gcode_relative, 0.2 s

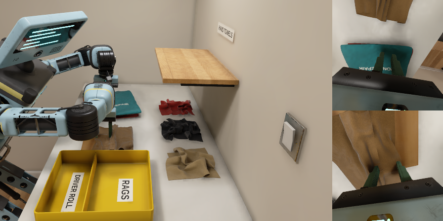R 445 -3 24, 0 0 -100, -100 0 0, 48. L 447 195 107, 0 1 -100, -100 1 0, 20. Base. Camera 562 -1191 661, 12 91 -40, 99 -11 5

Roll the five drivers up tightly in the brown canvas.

T1 G91 G1 X-2.1 Y0.0 Z1.0 A-0.1 B0.2 C0.0 S52.4
